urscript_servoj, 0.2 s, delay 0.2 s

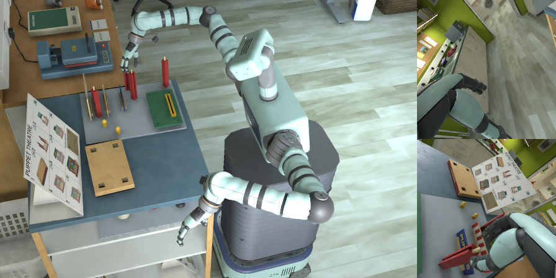R joints 68 106 -57 86 150 -70 -24, 510 -482 187, 0 0 -100, 80 60 0, 37, tips 13 15 105, 18 64 106, 4 65 105. L joints 130 113 -109 127 -132 86 -137, 462 402 203, 0 0 -100, -91 -42 0, 81, tips 13 10 103, 18 -89 104, 3 -90 105. Torso joints 169. Base. Camera 676 1229 1525, -20 -66 -72, -96 27 3
servoj([1.1906, 1.8452, -0.9995, 1.4959, 2.6122, -1.2254, -0.4156]) # right
rq_move(137) # right
set_thumb([0.013, 0.015, 0.105]) # right
set_index([0.018, 0.064, 0.106]) # right
set_middle([0.004, 0.065, 0.105]) # right
servoj([2.2675, 1.9648, -1.9035, 2.2186, -2.3066, 1.4926, -2.3906]) # left
rq_move(0) # left
set_thumb([0.013, 0.010, 0.103]) # left
set_index([0.018, -0.089, 0.104]) # left
set_middle([0.003, -0.090, 0.105]) # left
set_torso([0.169])
set_base([0.000, 0.000, 0.0000])

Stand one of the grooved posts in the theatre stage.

servoj([1.0988, 1.8307, -1.0322, 1.5286, 2.5923, -1.0698, -0.5276]) # right
rq_move(189) # right
set_thumb([0.013, 0.023, 0.105]) # right
set_index([0.018, 0.055, 0.106]) # right
set_middle([0.004, 0.057, 0.105]) # right
set_base([0.000, 0.000, -0.0002])
